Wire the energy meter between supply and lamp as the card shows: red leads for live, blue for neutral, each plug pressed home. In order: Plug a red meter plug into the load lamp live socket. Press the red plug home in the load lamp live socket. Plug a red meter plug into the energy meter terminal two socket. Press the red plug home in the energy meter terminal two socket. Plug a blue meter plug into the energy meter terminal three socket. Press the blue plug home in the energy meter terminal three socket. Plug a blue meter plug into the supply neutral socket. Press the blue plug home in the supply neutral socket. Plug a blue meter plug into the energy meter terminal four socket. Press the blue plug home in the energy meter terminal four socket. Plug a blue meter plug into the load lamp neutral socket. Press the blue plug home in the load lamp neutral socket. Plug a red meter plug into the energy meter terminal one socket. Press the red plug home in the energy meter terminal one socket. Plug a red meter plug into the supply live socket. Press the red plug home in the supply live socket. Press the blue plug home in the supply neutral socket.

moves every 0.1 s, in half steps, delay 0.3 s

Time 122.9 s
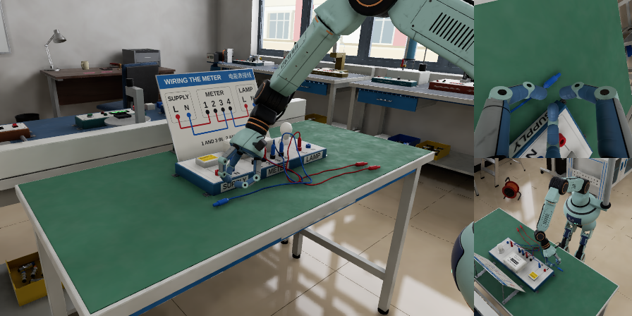C520 R497593450458582461411471536022t500481633i517510633m484510632e570480434

hold
hold
R499510493500512500500t500498500i501501500m498501501
R496522487500526500500m498501501
R492528486500534500500m498501500
R485532487500534500500
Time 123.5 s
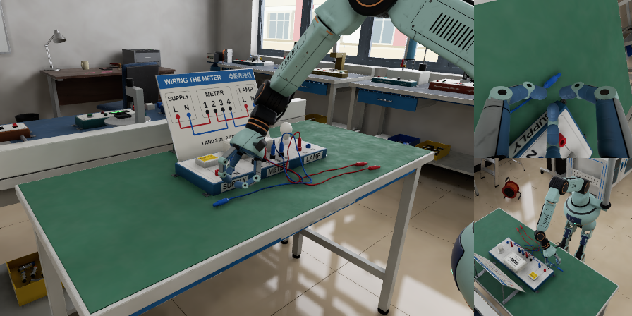C520 R497593450458582461411471536022t500481633i517510633m484510632e570480434

R482532489500524500500
R483530491500512500500
R486526494
R487520495m500501500
R496510493500490500500
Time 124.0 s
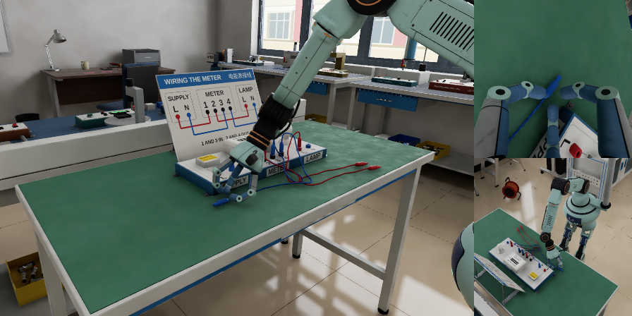C520 R494601446449582473423471557026t500479633i518511633m482510633e568480432

R503510489500478500500
R506508486500474500500t500498501
R508508488497476500500t500496502
R507508490497484500500t500495502m499501501
hold
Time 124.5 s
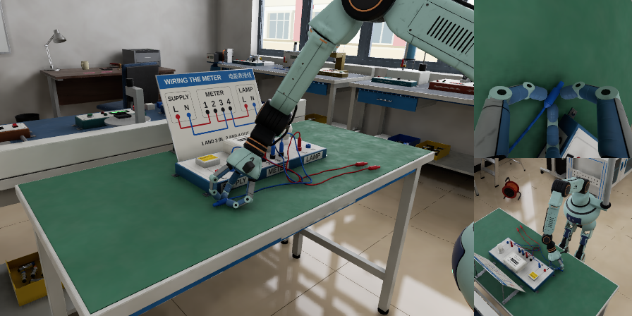C520 R493604444451582471421471554023t500482631i518511633m482510632e566483431

Rt500494502m499499501
Rt500494503
Rm499498501
hold
Rt500495503
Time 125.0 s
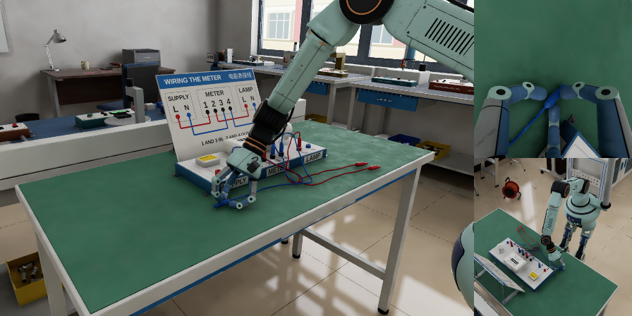C520 R494604443455582466415472545025t500480632i518511633m482512633e566484432

Rt500494503m499498501
Rm499497500
Rm498497500
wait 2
R497508500500492503500
R494508503500484503500
